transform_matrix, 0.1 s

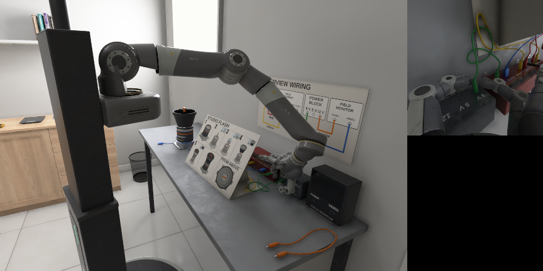R 593 -300 50, 16 52 -84, 32 78 54, 23, tips 0 -26 158, 30 126 156, 0 21 160, -30 126 156. Base. Camera -236 -783 579, 61 72 -33, 77 -64 1
matrix: -0.935 0.317 0.155 0.593 0.351 0.779 0.520 -0.300 0.044 0.541 -0.840 0.050; gripper: 0.023; thumb: 0.000 -0.026 0.158; index: 0.030 0.126 0.156; middle: 0.000 0.021 0.160; ring: -0.030 0.126 0.156
base: 0.000 0.000 0.000

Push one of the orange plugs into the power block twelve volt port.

matrix: -0.864 0.452 0.223 0.569 0.502 0.733 0.459 -0.306 0.044 0.508 -0.860 0.066; gripper: 0.024; thumb: 0.000 -0.025 0.158; index: 0.030 0.125 0.157; middle: 0.000 0.022 0.161; ring: -0.030 0.125 0.157
